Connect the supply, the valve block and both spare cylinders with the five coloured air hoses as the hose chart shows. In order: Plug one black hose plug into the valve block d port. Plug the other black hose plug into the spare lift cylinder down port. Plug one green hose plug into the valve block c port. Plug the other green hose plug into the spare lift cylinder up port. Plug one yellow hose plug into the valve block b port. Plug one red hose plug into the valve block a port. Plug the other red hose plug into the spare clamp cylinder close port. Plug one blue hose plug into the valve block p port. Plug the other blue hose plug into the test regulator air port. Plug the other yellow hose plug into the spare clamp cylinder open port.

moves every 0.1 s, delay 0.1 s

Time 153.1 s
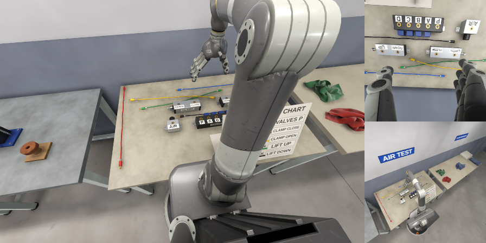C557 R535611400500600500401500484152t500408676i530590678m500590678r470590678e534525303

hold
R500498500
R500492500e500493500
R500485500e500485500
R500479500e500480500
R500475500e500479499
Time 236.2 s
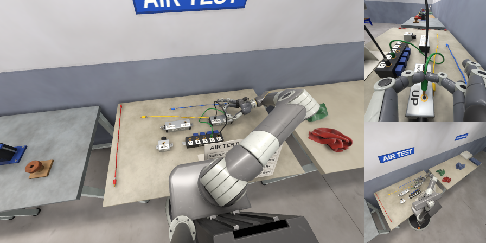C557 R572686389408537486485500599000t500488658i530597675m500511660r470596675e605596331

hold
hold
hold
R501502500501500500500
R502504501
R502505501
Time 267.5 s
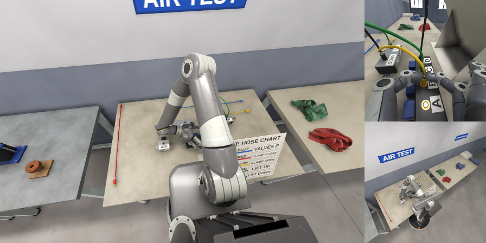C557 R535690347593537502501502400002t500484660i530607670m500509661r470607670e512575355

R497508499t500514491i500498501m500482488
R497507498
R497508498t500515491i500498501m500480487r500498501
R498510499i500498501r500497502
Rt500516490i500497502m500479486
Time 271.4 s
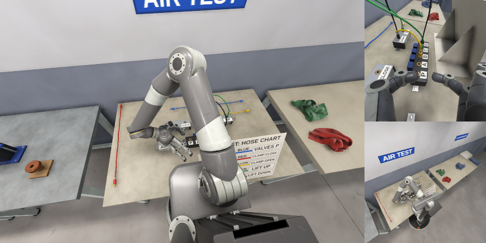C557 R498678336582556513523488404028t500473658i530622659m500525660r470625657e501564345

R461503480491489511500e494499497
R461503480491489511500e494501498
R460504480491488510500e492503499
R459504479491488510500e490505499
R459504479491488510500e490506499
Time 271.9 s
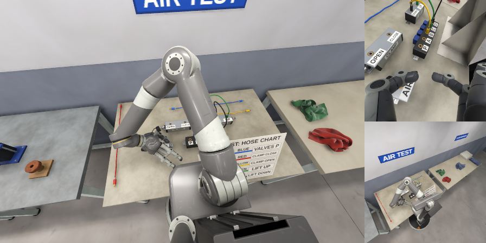C557 R475680325566573519547479414028t500473658i530622659m500525660r470625657e496565343

R459504479491488510500e489507499
R459504479491487509500e488508499
R458505479491487509500
R458505479492488510500
R459505479492487510500e487510499
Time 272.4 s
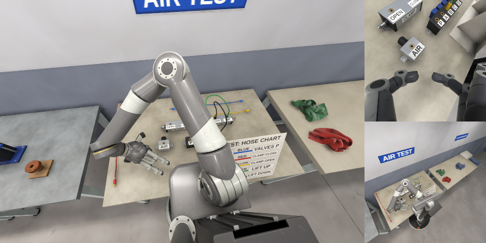C557 R452683313548585520570476433028t500473658i530622659m500525660r470625657e488569342

R459505480492487510500e488512500
R459506480492487510500e487512499
R459506480492486509500e487513499
R460507480492486509500e488513499
R461508481492487510500e489514500
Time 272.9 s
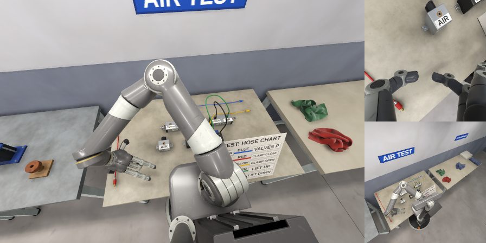C557 R429686301528594516588481456028t500473658i530622659m500525660r470625657e480575341

R461508481492487511500e491515502
R462509482492486511500e491517502
R464511482492486510500e492519503
R466513484492486510500e492523504
R473517487493489508500
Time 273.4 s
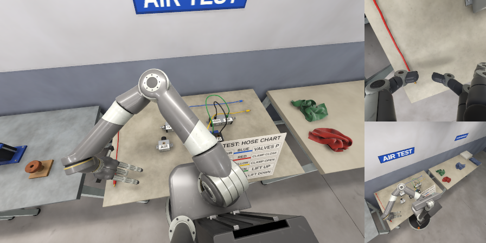C557 R407691291508599507598493483028t500473658i530622659m500525660r470625657e474585341

R480519491495492506500
R488518495497495504500
R495515498498498503500
R499509499
R501504500
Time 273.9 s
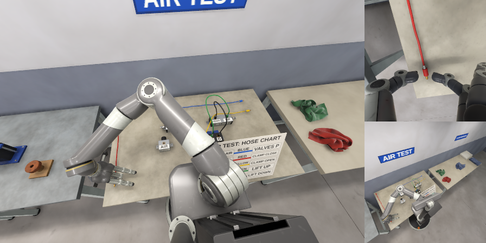C557 R399700287500600500600500494028t500473658i530622659m500525660r470625657e472592342

hold
hold
hold
R500505500
R500511501
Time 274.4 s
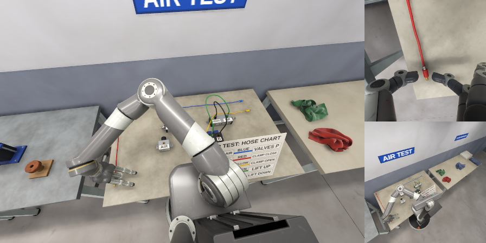C557 R399701287500600500600500494028t500473658i530622659m500525660r470625657e471593342

R500516501500501499500
R500518501e497512501
R500516501500501500500e497513501
R500513501e498510501
R500509500
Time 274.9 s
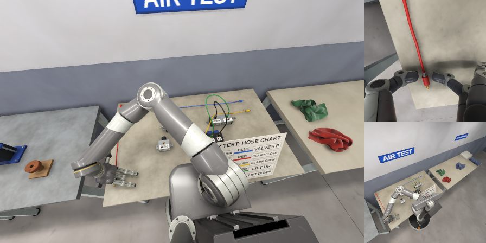C557 R399710287500600500600500492028t500473658i530622659m500525660r470625657e470599342

R501506500
R501503500
Rm500500501
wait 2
Rt500504501i500503497m500496501
hold
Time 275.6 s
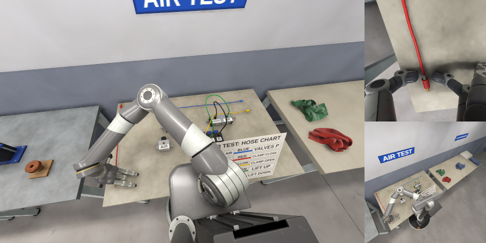C557 R399711287500600500600500492027t500473657i530622659m500524659r470625657e469599342

Rt500504501m500496501
Rt500504500m500496500
Ri500503497m500495500
Rt500503500
Rt500503501m500496501
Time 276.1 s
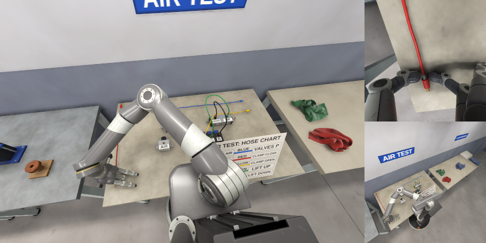C557 R399711287500600500600500492015t500479657i530622660m500517659r470625657e469599342

Rt500503501m500496501
Rt500503501m500496501
Rt500504500m500495500
Rt500499500m500495500
Rt500501499i500503497m500497498r500499501
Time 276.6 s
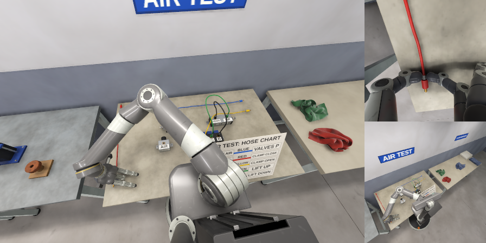C557 R399711287500600500600500492006t500482657i530621660m500511660r470625657e469599342

Rt500506496i500499500m500491494r500495504
Rt500511494i500496503m500485490r500493506
Rt500512494i500493506m500482489r500493506
Ri500491507m500483490r500492506
Rt500511495i500491507r500492506
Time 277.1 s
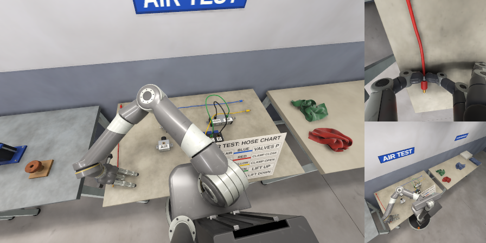C557 R399711287502600500600498492002t500484656i530619662m500509658r470619662e469599342

Rt500512494i500490507m500483490r500492506
R498500500r500492506
R498498500t500512494m500482490
R498495500r500492506
R499493500i500492505r500492505
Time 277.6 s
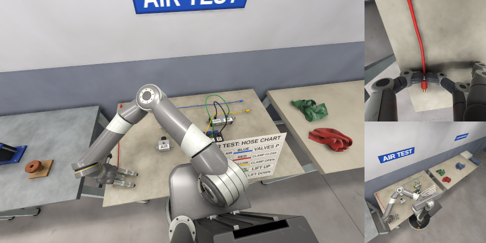C557 R399710287502600500600498492001t500484657i530612667m500509659r470613667e469598341

R500488500i500492505m500481489r500492505
R500483500t500510495i500492505m500486492r500493504
R500481501t500506497i500492505m500491495r500492505e506489502
R500481500i500493504m500491496e506490502
R501486500i500497502e503493500
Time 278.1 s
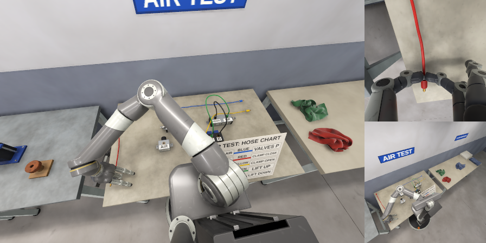C557 R399701287500600500600500492002t500484658i530600674m500509659r470601674e472593342

R500492500i500499500r500499500e501497500
R500496500
hold
Rt500507497i500498501r500498500
hold
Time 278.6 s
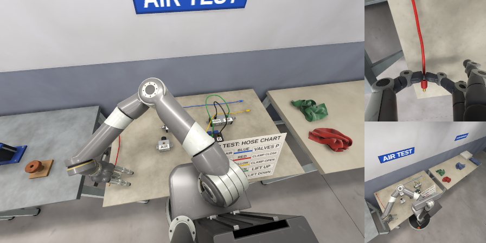C557 R399699287500600500600500492002t500484658i530599675m500509660r470599675e472592342

Ri500497501r500496501
R502499500
R506498501500502500500
R513496504500504500500i500498500r500499501
R521493506500505500500
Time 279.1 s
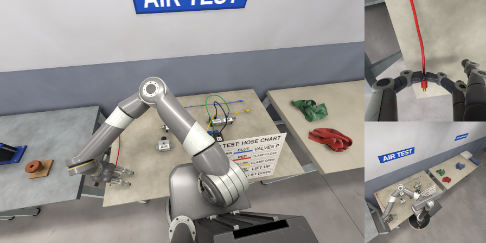C557 R402698288500600500599500489002t500484658i530595676m500509660r470595676e474591344

R530490508500507500500
R537488510500509500500e531487516
R543487513500510500500t500508496i500501500m500489494e538488518
R546487518500511499500t500509495m500487492e543486518
R547487521500512499500t500510494m500485491e547485516
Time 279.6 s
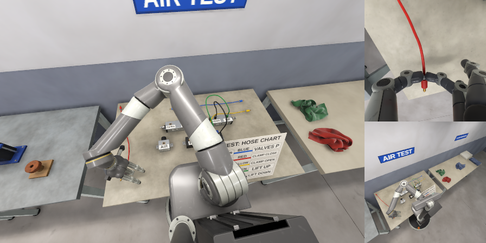C557 R423692294499600500596501472001t500485658i530595676m500509660r470594676e493583352

R546489525500511499500t500511494m500483490e551486514
R545490527500510499500t500512493m500481489e554487511
R544489528500510499500t500514492m500480487e555487507
R538488527500510499500
R527485527500508498500m500480487
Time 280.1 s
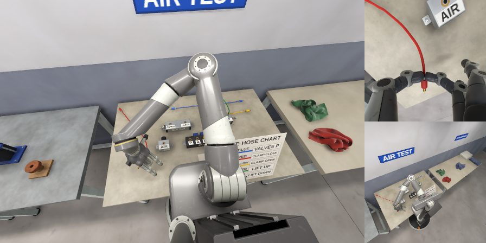C557 R447685309499600500589501454000t500485658i530595676m500509660r470594676e523576357

R515484527502506495500
R503484529507504490500
R504487528510504485500e473477485
R514490525510504484500
R526493524510504484500
